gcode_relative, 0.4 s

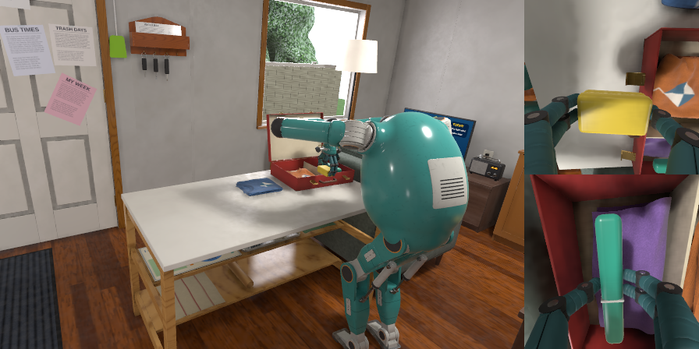R 597 -57 67, 0 -10 -99, -9 99 -10, 26, tips 0 -22 145, 12 21 147, -12 21 146. L 375 132 134, 0 0 -100, 100 6 0, 88, tips 0 56 145, 12 -49 146, -12 -49 147. Base. Camera -975 1093 684, 86 -38 -34, -39 -92 6

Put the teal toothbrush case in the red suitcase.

T1 G91 G1 X-0.7 Y0.3 Z-9.5 A0.0 B0.0 C0.0 S10.9
T2 G91 G1 X0.0 Y0.0 Z0.0 A0.0 B0.0 C0.0 S72.7
